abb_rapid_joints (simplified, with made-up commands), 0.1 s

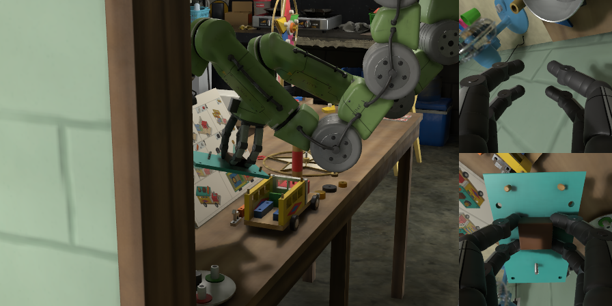R joints -33 -10 42 86 45 -125 -59, 458 49 196, 24 17 -96, -71 70 -5, 34, tips 19 -25 146, 18 25 146, -18 25 146, -18 -25 146. L joints 16 0 21 114 144 110 99, 574 339 320, 68 20 -71, -68 54 -50, 27, tips 18 21 146, 18 -22 147, -18 -22 147, -18 21 147. Torso joints 832. Base. Camera -210 1567 677, 40 -88 -27, -91 -41 -1
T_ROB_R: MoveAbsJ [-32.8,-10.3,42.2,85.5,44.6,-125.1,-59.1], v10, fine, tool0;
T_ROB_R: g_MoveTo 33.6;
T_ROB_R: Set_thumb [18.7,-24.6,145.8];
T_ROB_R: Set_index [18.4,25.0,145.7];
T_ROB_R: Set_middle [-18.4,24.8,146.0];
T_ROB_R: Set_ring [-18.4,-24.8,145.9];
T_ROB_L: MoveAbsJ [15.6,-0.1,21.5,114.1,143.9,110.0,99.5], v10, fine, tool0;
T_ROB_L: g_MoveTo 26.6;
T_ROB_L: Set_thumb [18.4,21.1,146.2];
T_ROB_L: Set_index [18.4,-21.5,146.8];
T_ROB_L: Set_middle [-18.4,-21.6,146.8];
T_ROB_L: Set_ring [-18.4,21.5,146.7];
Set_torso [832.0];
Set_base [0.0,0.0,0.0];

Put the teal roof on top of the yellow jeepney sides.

T_ROB_R: MoveAbsJ [-28.0,-10.1,43.3,85.4,49.2,-132.8,-74.5], v300, fine, tool0;
T_ROB_R: g_MoveTo 18.9;
T_ROB_R: Set_thumb [18.6,-1.0,136.2];
T_ROB_R: Set_index [18.4,-7.9,131.3];
T_ROB_R: Set_middle [-18.4,-8.1,131.4];
T_ROB_R: Set_ring [-18.4,7.9,131.4];
T_ROB_L: MoveAbsJ [15.6,0.0,21.4,114.1,143.8,110.0,99.5], v10, fine, tool0;
T_ROB_L: g_MoveTo 26.3;
T_ROB_L: Set_thumb [18.4,21.2,146.1];
T_ROB_L: Set_index [18.4,-21.1,146.7];
T_ROB_L: Set_middle [-18.4,-20.9,146.8];
T_ROB_L: Set_ring [-18.4,22.2,146.7];
Set_base [0.1,-0.1,0.0];
